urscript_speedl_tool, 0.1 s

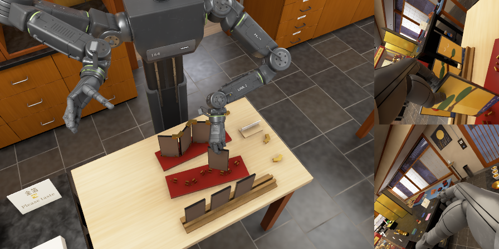R -248 543 435, 54 12 -83, -84 6 -54, 81, tips 13 -10 103, 18 89 104, 3 90 105, -11 90 102, -24 88 86. L 88 1015 620, 25 93 -25, 28 18 94, 4, tips 13 -29 105, 20 -45 106, 5 -46 105, -8 -35 47, -18 -35 43. Base. Camera 2011, -3 80 60, 100 4 0

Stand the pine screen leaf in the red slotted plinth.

speedl(in_tool([0.000, 0.000, 0.000, 0.00, 0.00, 0.00]), a=5) # right
rq_move(0) # right
set_thumb([0.000, 0.000, 0.000]) # right
set_index([0.000, 0.000, 0.000]) # right
set_middle([0.000, 0.000, 0.000]) # right
set_ring([0.000, 0.000, 0.000]) # right
set_little([0.000, 0.000, 0.000]) # right
speedl(in_tool([0.011, 0.004, 0.028, 0.03, 0.16, -0.13]), a=5) # left
rq_move(255) # left
set_thumb([0.000, 0.000, 0.000]) # left
set_index([0.000, 0.000, 0.000]) # left
set_middle([0.000, 0.000, 0.000]) # left
set_ring([0.000, 0.000, 0.000]) # left
set_little([0.000, 0.000, 0.000]) # left
set_base([0.000, 0.000, 0.00])
